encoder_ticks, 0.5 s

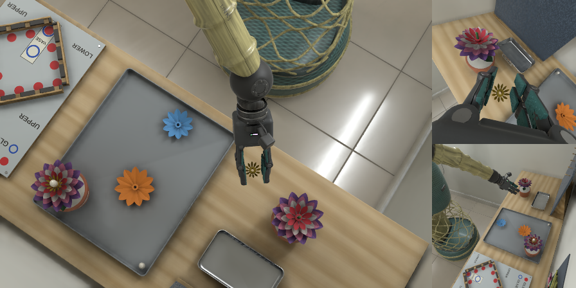R joints 140 8 35 116 -124 -24 -72, 763 70 172, 62 28 -73, 40 -92 -1, 37. Torso joints 564. Camera 985 50 1382, -20 -6 -98, -32 95 0
3636,2135,2443,3362,635,1779,1228,37,564

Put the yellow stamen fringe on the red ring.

3699,1975,2402,3228,967,1889,1047,37,564
